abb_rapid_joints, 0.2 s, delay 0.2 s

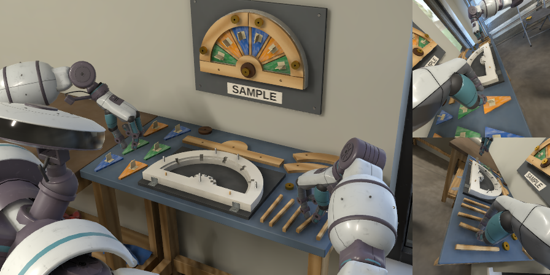R joints 106 40 -57 88 103 -82 -49, 790 -124 865, 0 4 -100, -4 100 4, 0, tips 21 44 153, 24 70 155, 9 54 81. L joints 97 99 -54 119 123 -59 -40, 558 433 936, 6 -8 -100, -57 82 -10, 4, tips 21 -41 153, 24 -76 155, 9 -54 93. Torso joints 266. Camera -110 -924 1755, 51 72 -48, 80 -60 -5
T_ROB_R: MoveAbsJ [106.4,39.9,-57.2,87.6,102.7,-82.4,-48.8], vmax, fine, tool0;
T_ROB_R: g_MoveTo 0.0;
T_ROB_R: Set_thumb [21.3,44.2,153.3];
T_ROB_R: Set_index [24.4,69.7,154.9];
T_ROB_R: Set_middle [8.7,53.9,80.8];
T_ROB_L: MoveAbsJ [96.8,98.8,-53.7,119.0,122.7,-58.5,-40.2], vmax, fine, tool0;
T_ROB_L: g_MoveTo 4.2;
T_ROB_L: Set_thumb [21.2,-40.5,153.4];
T_ROB_L: Set_index [23.6,-75.7,155.2];
T_ROB_L: Set_middle [8.6,-54.5,92.7];
Set_torso [266.4];

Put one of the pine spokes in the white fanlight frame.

T_ROB_R: MoveAbsJ [110.9,37.2,-56.7,88.6,102.0,-84.3,-41.7], vmax, fine, tool0;
T_ROB_R: Set_thumb [22.3,51.7,151.4];
T_ROB_R: Set_index [25.4,62.8,152.9];
T_ROB_R: Set_middle [8.7,56.0,80.0];
T_ROB_L: MoveAbsJ [96.8,98.8,-53.8,119.0,122.7,-58.5,-40.2], vmax, fine, tool0;
T_ROB_L: Set_thumb [21.2,-40.4,153.7];
T_ROB_L: Set_index [23.2,-76.0,155.2];
T_ROB_L: Set_middle [8.6,-54.4,92.8];
